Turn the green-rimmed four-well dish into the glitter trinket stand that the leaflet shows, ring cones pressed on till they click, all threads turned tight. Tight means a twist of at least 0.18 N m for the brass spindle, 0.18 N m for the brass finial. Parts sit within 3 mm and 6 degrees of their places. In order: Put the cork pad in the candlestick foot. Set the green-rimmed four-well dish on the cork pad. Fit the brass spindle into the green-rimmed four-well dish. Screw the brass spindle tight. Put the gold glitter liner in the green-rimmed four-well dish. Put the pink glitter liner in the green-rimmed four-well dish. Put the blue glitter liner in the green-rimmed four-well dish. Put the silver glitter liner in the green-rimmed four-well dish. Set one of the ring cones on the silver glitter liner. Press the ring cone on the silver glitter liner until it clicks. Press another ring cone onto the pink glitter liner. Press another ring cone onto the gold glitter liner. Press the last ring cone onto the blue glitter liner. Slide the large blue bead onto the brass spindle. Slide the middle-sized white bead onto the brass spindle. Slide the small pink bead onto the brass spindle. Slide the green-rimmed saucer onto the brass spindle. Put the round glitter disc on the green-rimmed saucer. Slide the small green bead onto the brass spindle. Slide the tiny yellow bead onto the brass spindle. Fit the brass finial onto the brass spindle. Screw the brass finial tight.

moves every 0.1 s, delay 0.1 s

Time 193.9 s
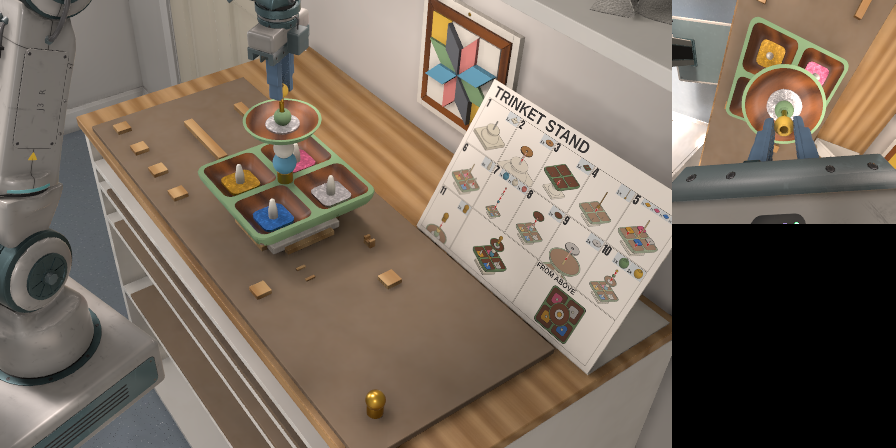C540 R480677538499600501549500587022e417597481

R500520500
R500515500
R500508500
hold
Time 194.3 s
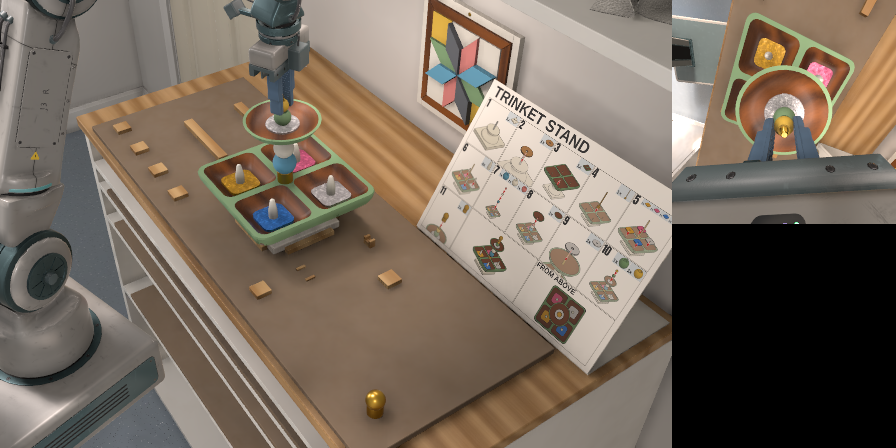C540 R480683538499600501549500587022e417598483

hold
R500501500500500500513
hold
hold
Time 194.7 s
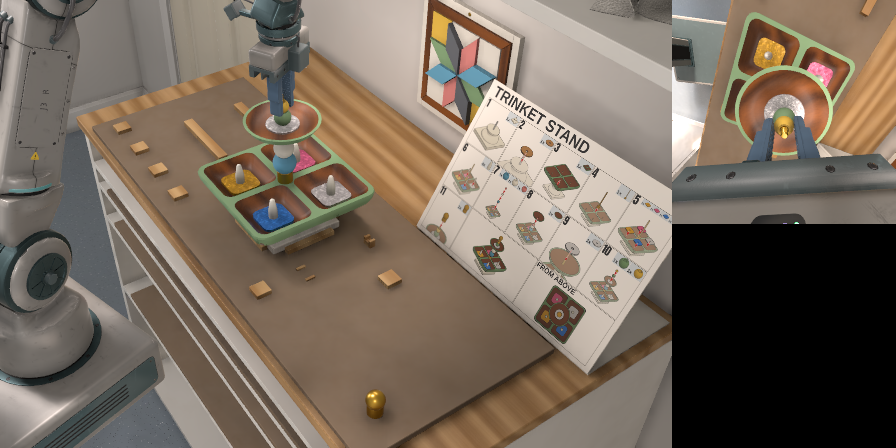C540 R480683538499600501549500587035e418598483

hold
R500494500
R500485500
R502476496500496500500
R505471490500490500500
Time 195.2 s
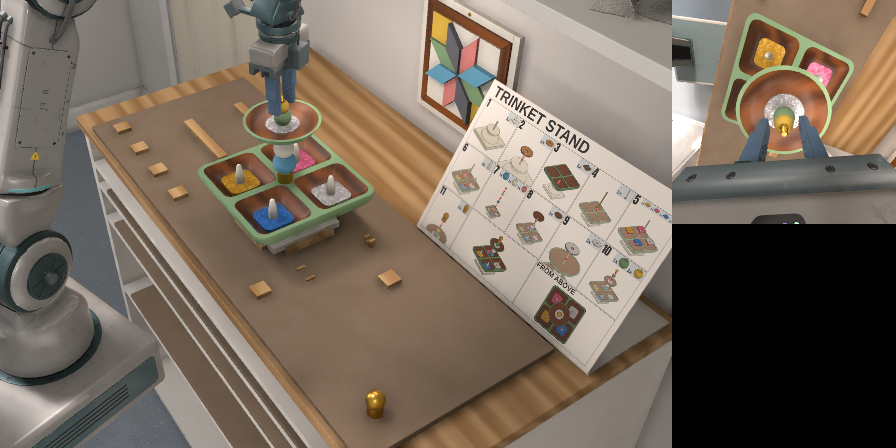C540 R480681539499600501549500587035e417598482

R510473480500484500500
R515480468500481500500
R518491460500480500500
R519501456500479500500
